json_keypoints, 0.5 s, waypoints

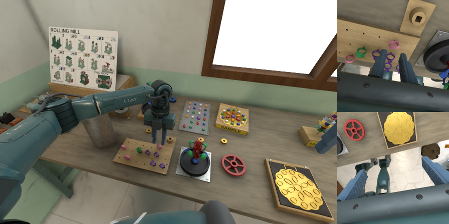R 377 -299 286, 0 0 -100, 0 -100 0, 110. L 454 159 73, -27 -1 -96, 2 -100 0, 26. Base. Head 16 41. Camera 110 23 547, 72 20 -66, 27 -96 0
{"right": {"points": [376.8, -298.9, 406.2, 377.0, -234.0, 286.2, 376.7, -364.0, 286.2]}, "left": {"points": [486.9, 160.4, 188.0, 454.4, 136.3, 72.7, 453.5, 182.2, 72.6]}, "base": [0.0, 0.0, 0.000], "head": [0.276, 0.721]}

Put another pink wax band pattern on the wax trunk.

{"right": {"points": [376.7, -299.0, 406.2, 377.0, -234.0, 286.1, 376.7, -364.0, 286.2]}, "left": {"points": [487.1, 159.8, 153.8, 454.8, 136.1, 38.4, 453.8, 182.1, 38.4]}}
